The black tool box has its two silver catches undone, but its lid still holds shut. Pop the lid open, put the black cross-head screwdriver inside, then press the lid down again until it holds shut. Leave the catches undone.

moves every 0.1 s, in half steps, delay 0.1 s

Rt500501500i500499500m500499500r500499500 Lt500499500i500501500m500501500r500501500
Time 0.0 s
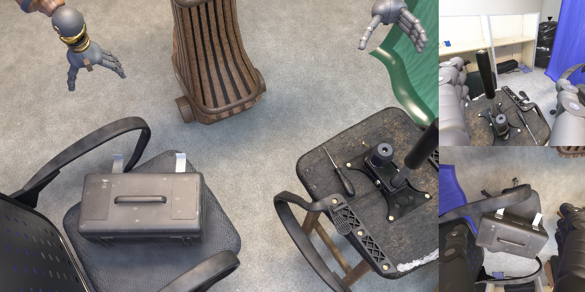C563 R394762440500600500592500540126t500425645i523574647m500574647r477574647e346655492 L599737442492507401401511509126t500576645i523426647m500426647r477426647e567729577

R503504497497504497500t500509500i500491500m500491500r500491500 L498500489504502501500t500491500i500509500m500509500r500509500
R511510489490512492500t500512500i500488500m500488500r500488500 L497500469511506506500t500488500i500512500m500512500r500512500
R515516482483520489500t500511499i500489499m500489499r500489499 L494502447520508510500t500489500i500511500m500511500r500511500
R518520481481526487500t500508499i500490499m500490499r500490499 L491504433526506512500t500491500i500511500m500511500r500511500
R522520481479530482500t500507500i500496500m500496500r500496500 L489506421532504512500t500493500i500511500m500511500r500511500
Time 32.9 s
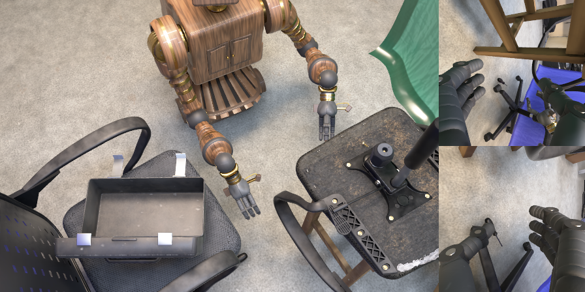C563 R508919391541575447516437424050t500465644i523533647m500533646r477533647e453914492 L585903460496551414479415451079t500549645i523452646m500452647r477452647e579915585

R500514500e502516501 L500514500e500514500
R500526500e502530501 L500526500e503528499
R500538500e502540501 L500538500e502538501
R500544500e501542503 L500546500e497542503
R500550500e499544504 L500550500e494544504
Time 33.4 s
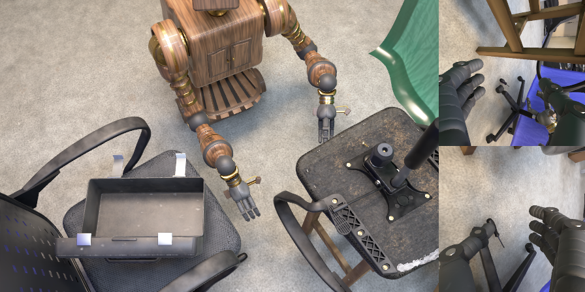C563 R507926391541575447515437423050t500465644i523533647m500533646r477533647e453919492 L585910460496551414479415451079t500549645i523452646m500452647r477452647e579920585

R500548500e499542504 L500548500e497542503
R502540501e502540501 L500540500e503538503
R502538501e504540501 L499536502e506538502
R502540501e504540501 L500538500e504540501
R500542500e502542501 L500542500e502540501
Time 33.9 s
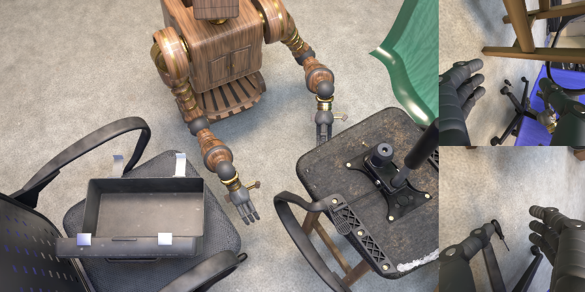C563 R508938391541575447516437424050t500465644i523533647m500533646r477533647e453931493 L585922460496551414479415451079t500549645i523452646m500452647r477452647e578932585

R500540500e502542501 L500540500e502540501
R498540499e500542500 L500540500e502540501
R498540499e500542500 L500540500e500540500
R497540501e499542502 L498542499e498542499
R497538501e500542500 L498540499e498542499
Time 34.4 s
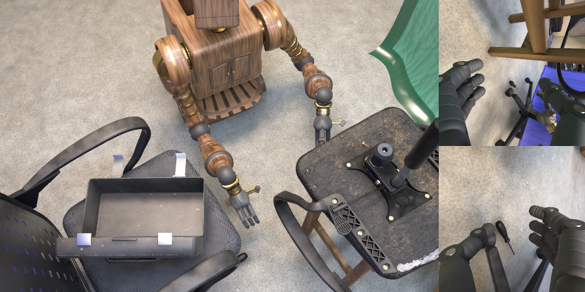C563 R508949391541575447516437424050t500465644i523533647m500533646r477533647e453942492 L586933460496551414479415451079t500549645i523452646m500452647r477452647e578943585

R498538499e502540501 L498538499e500540500
R500538500e502540501 L500536500e503538499
R500530500e505538498 L500530500e507538498
R500518500e505528498 L500518500e508528496
R502504501 L499506502
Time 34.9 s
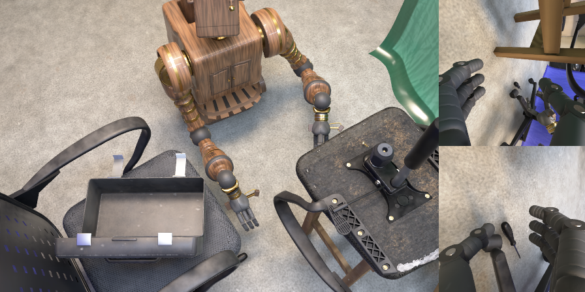C563 R507959391541575447516438423050t500465644i523533647m500533646r477533647e453953492 L585943459496551414479415451079t500549645i523452646m500452647r477452647e579954585

R500498500 L500500500
hold
hold
L499500497
R498504493501500503500t500504500i500496500m500496500r500496500
